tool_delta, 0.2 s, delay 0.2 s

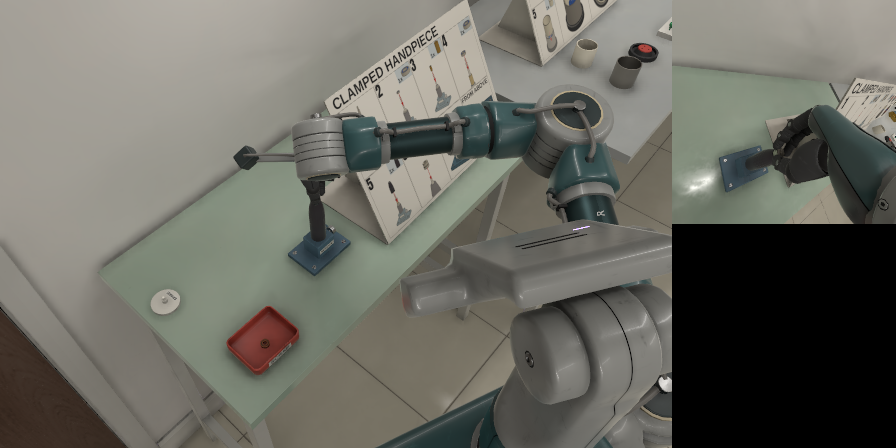R -52 704 649, 0 100 0, -4 0 100, 4, tips 16 37 124, 24 56 125, 6 55 124, -10 42 58, -22 41 52. Base. Camera 864, -2 77 64, 100 3 0

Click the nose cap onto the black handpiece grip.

R500500510500500500496t501512496i499495498m500498499r500501499l500501499 B500500500
